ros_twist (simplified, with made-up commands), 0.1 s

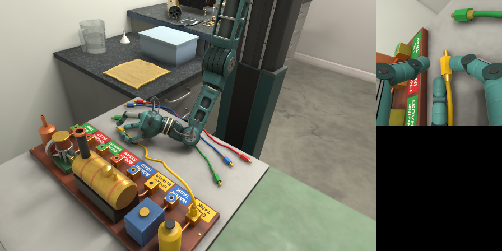R 442 -163 24, 46 -80 -38, -26 29 -92, 26, tips 0 -23 153, 20 12 152, -16 9 150. Base. Camera 806 468 581, -59 -53 -61, -69 72 5

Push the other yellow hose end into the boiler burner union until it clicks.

twist: {linear: {x: 0.000, y: 0.000, z: 0.000}, angular: {x: 0.00, y: 0.00, z: 0.00}}
gripper: {position: 0.036}
thumb: {thumb_x: 0.000, thumb_y: 0.000, thumb_z: 0.000}
index: {index_x: 0.000, index_y: 0.000, index_z: 0.000}
middle: {middle_x: 0.000, middle_y: 0.000, middle_z: 0.000}
cmd_vel: {linear: {x: 0.000, y: 0.000}, angular: {z: 0.00}}
